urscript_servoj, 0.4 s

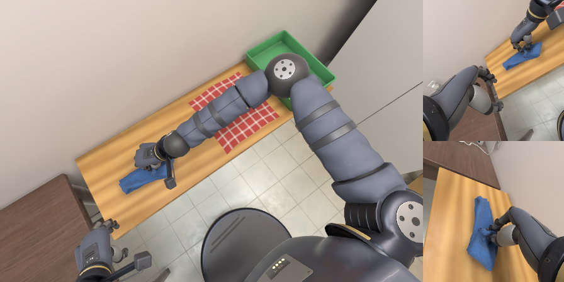R joints 96 18 -120 94 59 -28 51, 551 46 31, 5 5 -100, 65 76 7, 0, tips 15 36 126, 24 50 126, 6 51 125, -10 43 56, -22 41 51. L joints 71 71 -67 143 57 -81 64, 412 219 153, 0 0 -100, -99 13 0, 50, tips 15 -14 124, 24 -79 126, 6 -79 125, -10 -40 66, -21 -40 59. Torso joints 640. Base. Camera 283 5 751, 26 -23 -94, -68 -73 -1
servoj([1.6745, 0.3118, -2.0920, 1.6410, 1.0247, -0.4875, 0.8892]) # right
rq_move(255) # right
set_thumb([0.015, 0.036, 0.126]) # right
set_index([0.024, 0.050, 0.126]) # right
set_middle([0.006, 0.051, 0.125]) # right
set_ring([-0.010, 0.043, 0.056]) # right
set_little([-0.022, 0.041, 0.051]) # right
servoj([1.2367, 1.2352, -1.1705, 2.4953, 0.9980, -1.4171, 1.1160]) # left
rq_move(121) # left
set_thumb([0.015, -0.014, 0.124]) # left
set_index([0.024, -0.079, 0.126]) # left
set_middle([0.006, -0.079, 0.125]) # left
set_ring([-0.010, -0.040, 0.066]) # left
set_little([-0.021, -0.040, 0.059]) # left
set_torso([0.640])
set_base([0.000, 0.000, 0.0000])

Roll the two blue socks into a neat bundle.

servoj([1.6763, 0.3121, -2.0917, 1.6416, 1.0273, -0.4878, 0.8876]) # right
rq_move(130) # right
set_thumb([0.015, 0.015, 0.124]) # right
set_index([0.024, 0.078, 0.125]) # right
set_middle([0.007, 0.078, 0.125]) # right
set_ring([-0.010, 0.041, 0.063]) # right
set_little([-0.021, 0.039, 0.060]) # right
set_middle([0.006, -0.080, 0.125]) # left
set_base([0.000, 0.000, -0.0001])
